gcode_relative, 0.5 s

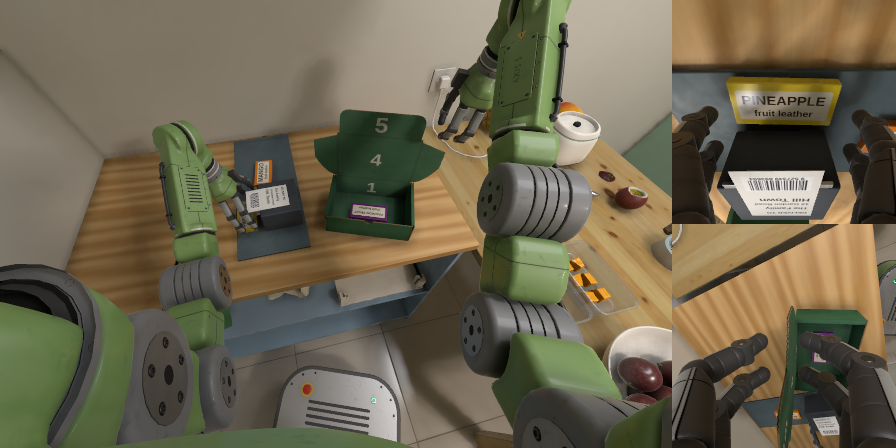R 672 -178 269, 14 14 -98, -99 1 -14, 28, tips 18 -22 147, 18 22 147, -18 22 146, -18 -22 147. L 537 326 53, 10 -29 -95, 95 33 0, 124, tips 19 71 148, 18 -69 148, -18 -69 148, -18 69 148. Base. Head 8 56. Camera 105 11 666, 55 8 -83, 14 -99 0

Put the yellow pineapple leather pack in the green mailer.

T1 G91 G1 X0.0 Y0.0 Z0.0 A0.0 B0.0 C0.0 S27.9
T2 G91 G1 X1.0 Y-2.7 Z-22.6 A0.0 B0.0 C0.0 S111.3
T2 M100 (thumb) 0.0 -6.0 1.7
T2 M100 (index) 0.0 9.7 2.5
T2 M100 (middle) 0.0 9.3 2.1
T2 M100 (ring) 0.0 -9.7 2.5
